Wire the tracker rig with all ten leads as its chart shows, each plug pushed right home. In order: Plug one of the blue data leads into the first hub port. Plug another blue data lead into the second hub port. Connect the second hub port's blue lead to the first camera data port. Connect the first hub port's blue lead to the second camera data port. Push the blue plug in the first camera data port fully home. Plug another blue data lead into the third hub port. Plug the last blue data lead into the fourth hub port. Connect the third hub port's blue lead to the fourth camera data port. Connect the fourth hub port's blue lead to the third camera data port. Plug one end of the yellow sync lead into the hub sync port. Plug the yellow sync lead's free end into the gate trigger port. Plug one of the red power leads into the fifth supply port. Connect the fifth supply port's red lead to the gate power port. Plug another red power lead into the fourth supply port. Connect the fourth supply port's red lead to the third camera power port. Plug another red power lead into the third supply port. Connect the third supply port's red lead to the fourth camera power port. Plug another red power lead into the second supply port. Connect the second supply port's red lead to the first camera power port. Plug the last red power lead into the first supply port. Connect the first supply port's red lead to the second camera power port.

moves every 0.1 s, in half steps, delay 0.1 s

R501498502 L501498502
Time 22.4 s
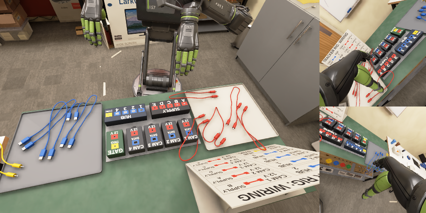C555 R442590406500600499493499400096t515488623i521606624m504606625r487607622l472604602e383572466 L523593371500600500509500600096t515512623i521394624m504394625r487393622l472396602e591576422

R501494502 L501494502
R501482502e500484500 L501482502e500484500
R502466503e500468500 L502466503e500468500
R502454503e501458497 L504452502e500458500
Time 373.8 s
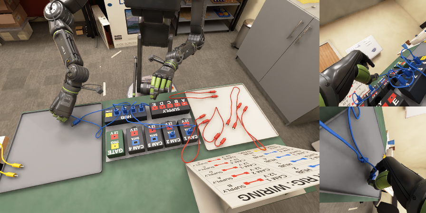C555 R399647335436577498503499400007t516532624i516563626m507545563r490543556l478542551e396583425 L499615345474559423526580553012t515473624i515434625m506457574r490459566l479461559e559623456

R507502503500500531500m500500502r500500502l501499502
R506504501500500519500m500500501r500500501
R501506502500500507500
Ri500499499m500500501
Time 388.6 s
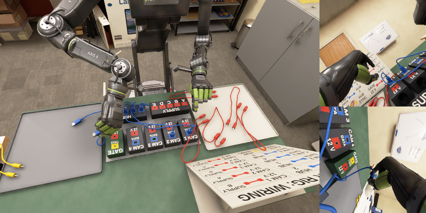C555 R455617306431564466544500410004t515533624i516559625m507545563r490543556l478542551e412574382 L539615331495559419511580558012t515473624i515434625m506457574r490459566l479461559e569623455

R504498502502504496500 L506498501500498496500
R507498500504510491500 L513500502499496491500
R512500500505518485500 L520500502498494485500
R513500499506524480500 L527502502496492479500
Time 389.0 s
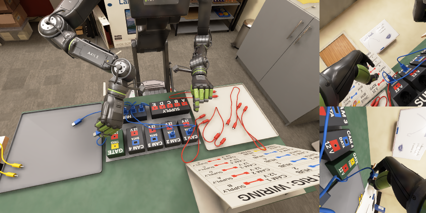C555 R456618306433568471539500408004t515533624i516559625m507545563r490543556l478542551e413574381 L541616331500559419514580558012t515473624i515434625m506457574r490459566l479461559e569623455

R515500498507526477500 L532502502497490476500
R515500498504528476500 L530502503500490477500
R513500499504528476500 L523502502498494482500
R513502499504528476500 L515500502499496487500
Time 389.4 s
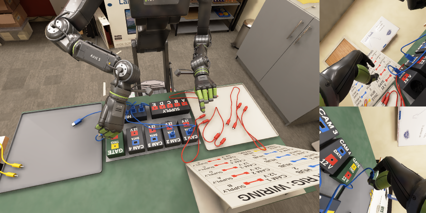C555 R459619305442580488520499402004t515533624i516559625m507545563r490543556l478542551e418576379 L548616331515557419524578559012t515473624i515434625m506457574r490459566l479461559e568623456

R514502500501526476500 L508500502
R513502502499528475500
R512500500497528476500
R512500500497528476500
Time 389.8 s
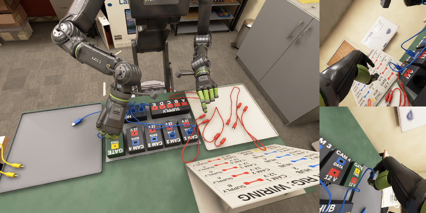C555 R463620305459591500496498400004t515533624i516559625m507545563r490543556l478542551e423578378 L549617331518556419526577559012t515473624i515434625m506457574r490459566l479461559e569623456

R513502502497528476500
R513502502494526475500
R512502500492526476500e506506501
R513502502491528477500
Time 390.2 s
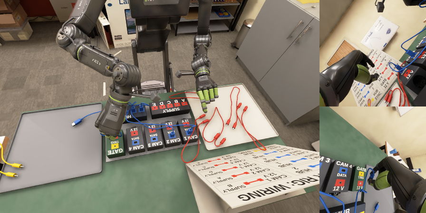C555 R466621305475597503478498403004t515533624i516559625m507545563r490543556l478542551e425580379 L549617331518556419526577559012t515473624i515434625m506457574r490459566l479461559e569623456

R514502503491528477500
R514504503489528479500
R513502502487528480500
R514504503487528480500
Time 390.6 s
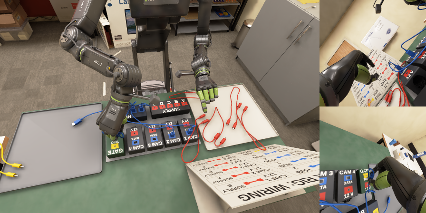C555 R470623305495600498454496411004t515533624i516559625m507545563r490543556l478542551e426584380 L549617331518556419526577559012t515473624i515434625m506457574r490459566l479461559e568623456

R517504504487528480500
R518506506486526481500
R517504504484526482500
R517506504482528483500
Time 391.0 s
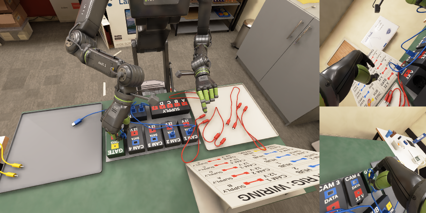C555 R473624305507599489439496421004t515533624i516559625m507545563r490543556l478542551e428587382 L549617331518556419526577559012t515473624i515434625m506457574r490459566l479461559e568623456

R517506504482528483500
R518508506481528484500
R518506506480528487500
R519506507480528487500e519516507
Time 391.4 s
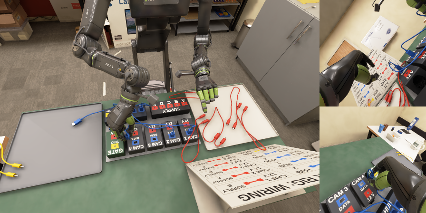C555 R477626305516595473423495437004t515533624i516559625m507545563r490543556l478542551e431593385 L549617331518556419526577559012t515473624i515434625m506457574r490459566l479461559e569623456

R518506506480528487500
R518506506478528488500
R515506505478528490500
R513506506479528492500
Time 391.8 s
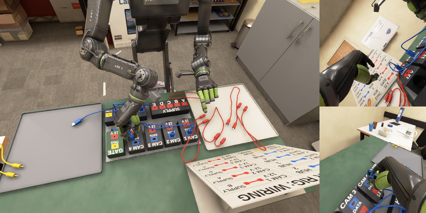C555 R481627305518587455411495456004t515533624i516559625m507545563r490543556l478542551e435597387 L549617331518556419526577559012t515473624i515434625m506457574r490459566l479461559e569623456

R510504505477528493500
R508502505477526493500
R505500504482520494500
R502500503489514497500
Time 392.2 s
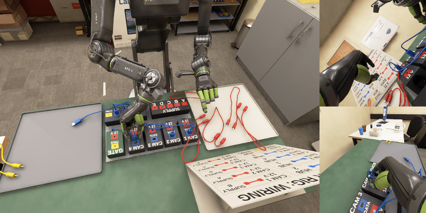C555 R483628306512578438403495475004t515533624i516559625m507545563r490543556l478542551e442601389 L549617331518556419526577559012t515473624i515434625m506457574r490459566l479461559e568623456

hold
R501498502t502517494i503482493
hold
hold
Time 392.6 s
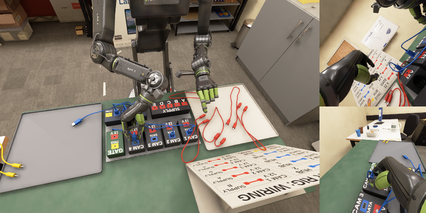C555 R483628306510576435402495480004t515533624i516559625m507545563r490543556l478542551e444601390 L549617331518556419526577559012t515473624i515434625m506457574r490459566l479461559e568623456

hold
hold
R499498503
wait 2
R498498501
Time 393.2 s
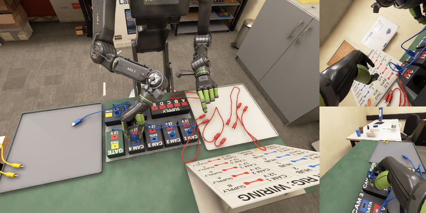C555 R483628306510576435402495479004t514533624i516559625m507545563r490543556l478542551e444601390 L549617331518556419526577559012t515473624i515434625m506457574r490459566l479461559e568623456

hold
hold
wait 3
L499492494503500501500
L494488483508502502500
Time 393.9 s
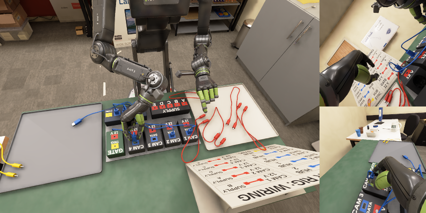C555 R483628306510576435402495479004t514533624i516559625m507545563r490543556l478542551e444601390 L549617331518556419526576559012t515473624i515434625m506457574r490459566l479461559e569623455

L490484469515504505500
L487480456520506506500
L486478450523508507500
L488478454523508507500
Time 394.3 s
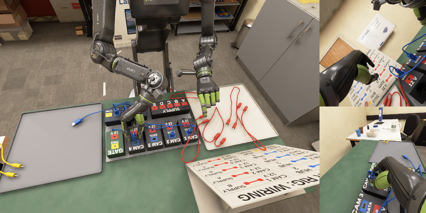C555 R483628305510576435402495479004t514533624i516559625m507545563r490543556l478542551e444601390 L547614323513566426526570567012t515473624i515434625m506457574r490459566l479461559e578617440

L489482467518506506500
L493486481511504503500
L496492493
L499494498502502499500
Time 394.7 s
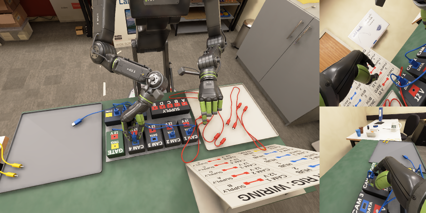C555 R483628305510576435402495479004t514533624i516559625m507545563r490543556l478542551e444601390 L545611317508575434526562574012t515473624i515434625m506457574r490459566l479461559e581612432

hold
hold
hold
hold
hold
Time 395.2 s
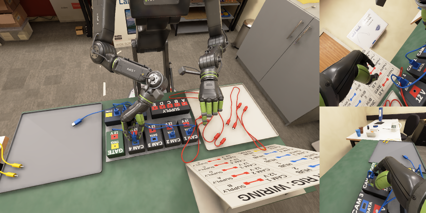C555 R483628306510576435402495479004t514533624i516559625m507545563r490543556l478542551e444601390 L545611316508575434527562574012t515473624i515434625m506457574r490459566l479461559e582611431

hold
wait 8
R500500500514500503500
R502502496529502505500
R504502495535502507500
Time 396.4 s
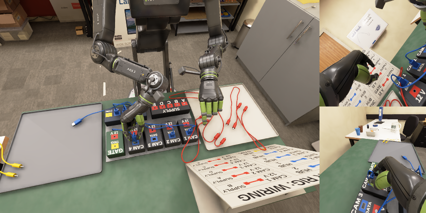C555 R483629305508582444402495479004t514533624i516559625m507545563r490543556l478542551e447599388 L545611316508575434527562574012t515473624i515434625m506457574r490459566l479461559e582611431

R502502496535500507500
R500500500521500503500
hold
hold
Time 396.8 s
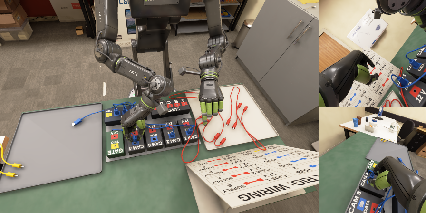C555 R483630305505590458402495479004t514533624i516559625m507545563r490543556l478542551e451596385 L545611316508575434527562574012t515473624i515434625m506457574r490459566l479461559e582611431

R498496501500500500500
hold
R500498500
R500502500504500495500
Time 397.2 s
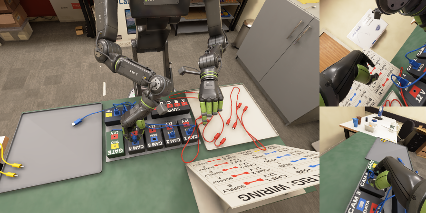C555 R483630305505591458402495479004t514533624i516559625m507545563r490543556l478542551e451596384 L545611316508575434527562574012t515473624i515434625m506457574r490459566l479461559e581611431

R501506497508500490500
Re499492494
hold
hold
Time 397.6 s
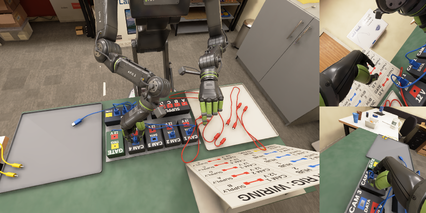C555 R483631304508592461402500479004t514533624i516559625m507545563r490543556l478542551e451595384 L545611316508575434527562574012t515473624i515434625m506457574r490459566l479461559e582611431

hold
hold
R499498503
R498500504
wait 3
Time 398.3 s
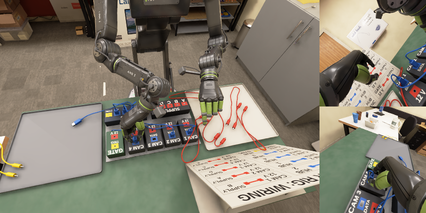C555 R483632305508592461402500479004t514533624i516559625m507545563r490543556l478542551e450595384 L545611316508575434527562574012t515473624i515434625m506457574r490459566l479461559e582611431

Rt503522492i504477490
R501500502t504524491i505476489
R501504502
R499506503501500502500i503476489
